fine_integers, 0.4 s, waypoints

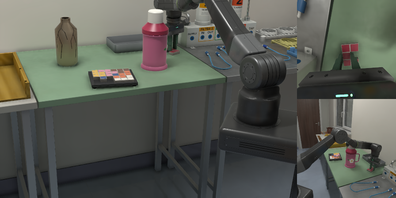R 544 -542 23, 0 0 -100, 43 90 0, 25. Base. Camera -55 1511 680, 30 -87 -40, -94 -34 2
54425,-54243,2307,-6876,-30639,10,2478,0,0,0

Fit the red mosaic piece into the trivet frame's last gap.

54319,-54004,5456,-7003,-30592,-14,1279,0,11,0
